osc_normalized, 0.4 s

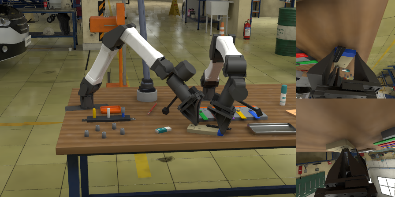R 440 82 28, 51 51 -69, -71 71 0, 11. L 515 173 20, -16 -34 -93, 85 -52 5, 59. Camera 1838 -480 574, -93 24 -29, 25 97 1

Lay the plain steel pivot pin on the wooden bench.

[0.005, -0.002, 0.033, -0.001, 0.006, 0.228, 0.99, 0.001, 0.002, 0.000, 0.004, 0.000, -0.002, -0.32]
